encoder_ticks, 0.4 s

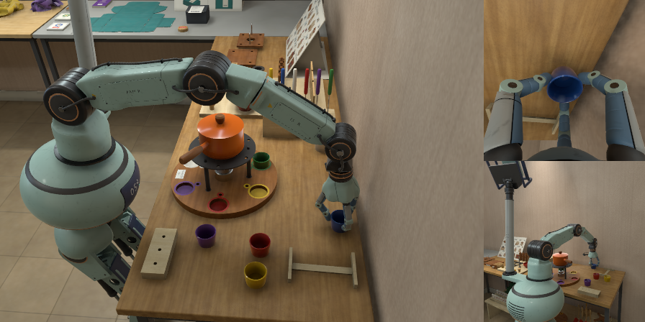R joints 7 65 49 0 53 7, 687 -95 36, 11 -3 -99, 96 -25 11, 47, tips 0 -31 146, 28 16 146, -27 15 146. Torso joints 298. Base. Camera 518 -928 882, -9 78 -62, 100 9 -3
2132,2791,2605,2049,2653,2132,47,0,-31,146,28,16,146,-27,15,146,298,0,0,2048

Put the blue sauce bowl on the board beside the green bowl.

2099,2700,2763,2034,2592,2250,32,0,-15,140,7,5,138,-8,5,137,298,0,0,2048
